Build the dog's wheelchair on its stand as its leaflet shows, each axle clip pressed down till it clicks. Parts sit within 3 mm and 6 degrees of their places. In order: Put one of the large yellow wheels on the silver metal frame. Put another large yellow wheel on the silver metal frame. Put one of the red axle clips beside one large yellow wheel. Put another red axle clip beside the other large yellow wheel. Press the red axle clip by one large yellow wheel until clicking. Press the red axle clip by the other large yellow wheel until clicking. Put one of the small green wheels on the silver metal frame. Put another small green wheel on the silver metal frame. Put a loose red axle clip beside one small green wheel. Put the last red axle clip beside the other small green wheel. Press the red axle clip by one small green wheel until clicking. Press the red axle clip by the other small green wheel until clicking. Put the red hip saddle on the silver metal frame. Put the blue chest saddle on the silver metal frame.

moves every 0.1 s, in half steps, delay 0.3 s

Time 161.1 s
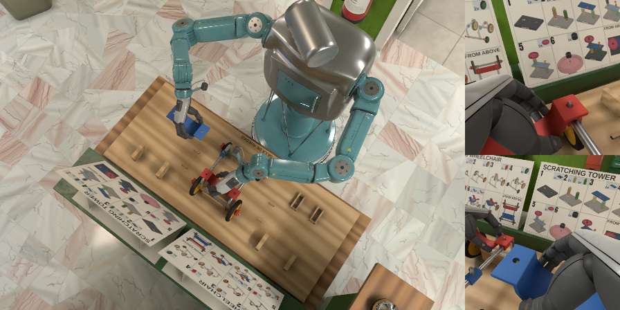C571 R468899409545583468442500419054t515511624i521580625m504581625e457893510 L487917364454583533558500581032t515477624i521430625m504430625e597881365

hold
hold
Lt500487497i500509498m500505499
Lt499500500i500501500m500501500
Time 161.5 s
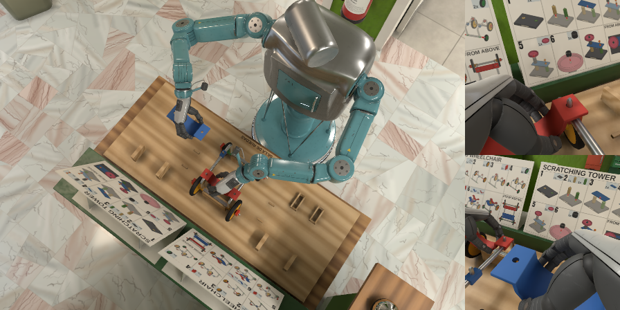C571 R468899409545583468442500419054t516511624i521580625m504580625e457893510 L487918364454582533558500581032t515477624i521430625m504430625e597882365

Lt500501500i500499500m500499500
Lt500501500i500498500m500498500
Rt500527495m500488497 Lt500501500i500498500m500498500
Lt500502500i500497500m500497500
Lt500508500i500492500m500492500
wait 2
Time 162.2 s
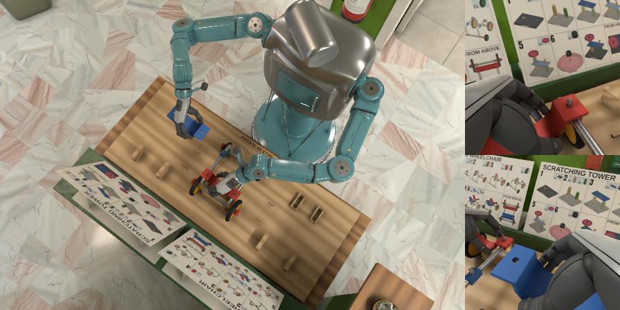C571 R468899409545583468442500419054t516511624i521580625m504580625e457893510 L487918364454583533558500581038t515480624i521427625m504427625e597882365

Lt500502500i500498500
hold
hold
R504500498 L503496500t500502500i500497500m500498500
R510498493 L508488496
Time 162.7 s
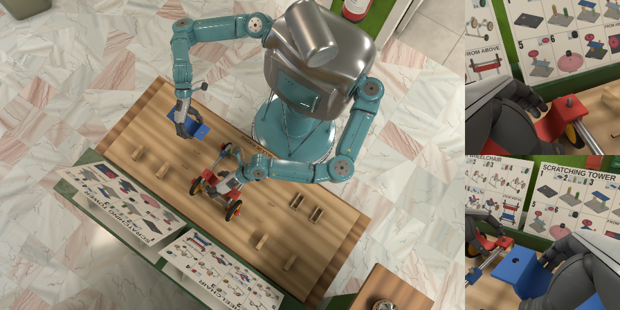C571 R468899409545583468442500419054t515511624i521580625m504580625e457893510 L487918364454583533558500581053t515488624i521420625m504419626e597882365

R521498485 L514474491i500498500
R532498477 L522460484m500499500
R547498467 L531448478
R559498457 L537438473e536464485
R568498451 L547438470e545464483
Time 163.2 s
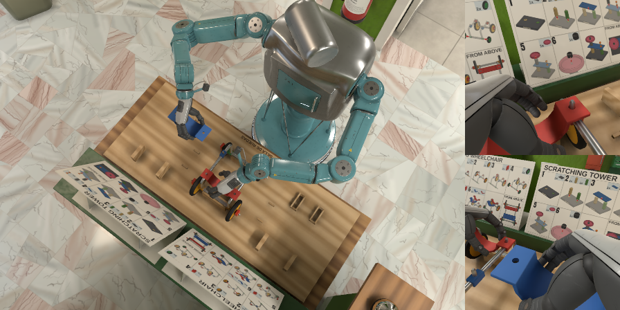C571 R471899407545583468442500419054t515511624i521580625m504580625e457893507 L489914363454583533558500581057t515489624i521417625m504418625e600880364

R572496449 L558444468e555472483
R572496449502500501500e513500422 L572458466500500500500e569482484
R571496448e517496423 L585472463
R570498449 L593482462
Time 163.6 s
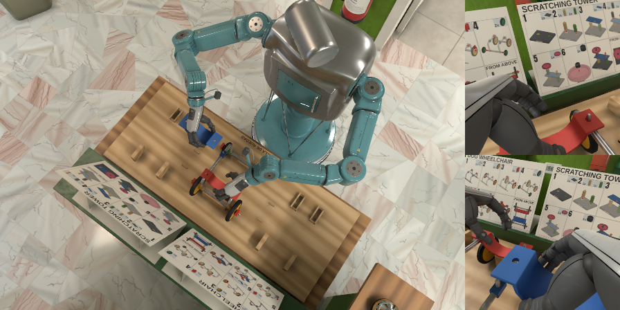C571 R482898399545583468442500419054t515511624i521580625m504580625e458895497 L496903358454583533558500581057t515489624i521417625m504417625e606874361

R568500451501500498500 L597486462
R563504455 L599488461
R559506457 L600488459
R549508464 L593490464
